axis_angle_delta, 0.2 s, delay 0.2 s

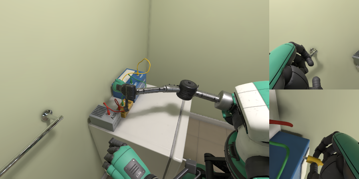R 773 -208 1010, 8 -86 -50, 100 8 3, 2, tips 16 35 106, 19 57 108, 6 45 62, -10 43 56, -22 42 51. L 579 264 1143, 59 -27 -76, -69 32 -65, 14, tips 17 -27 107, 17 -67 108, 6 -43 74, -10 -41 66, -21 -39 60. Base. Camera 463 426 1553, 26 -73 -63, -95 -33 -1

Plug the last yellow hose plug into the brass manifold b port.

right position: 0.0 0.0 -4.9; rotation: -0.70 -0.22 0.68 0.4; gripper: 0.0; thumb: 0.4 2.4 -1.6; index: 0.5 -2.3 -1.7; middle: 0.0 -0.1 0.1; ring: 0.0 0.0 0.0; little: 0.0 0.0 0.0
left position: 0.0 0.0 0.0; gripper: 1.4; thumb: 0.0 0.1 0.0; index: 0.0 0.0 0.0; middle: 0.0 0.0 0.0; ring: 0.0 0.0 0.0; little: 0.1 0.0 -0.1
base: 0.0 0.0 0.0
